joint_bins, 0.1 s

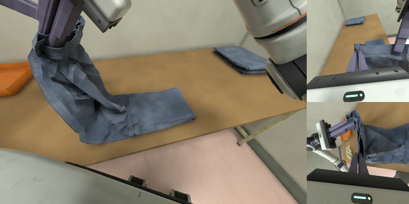R joints 100 -9 -55 85 94 -72 94, 311 273 1117, -6 79 -62, 5 -61 -79, 5. L joints 119 89 -76 100 128 -82 -31, 426 352 1116, 55 -63 -55, -79 -60 -9, 7. Torso joints 216. Base. Head 15 48. Camera 146 21 1183, 65 17 -74, 26 -97 0

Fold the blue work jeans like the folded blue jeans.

128 128 128 128 128 128 128 0 128 128 128 128 128 128 128 12 128 128 128 128 128 128
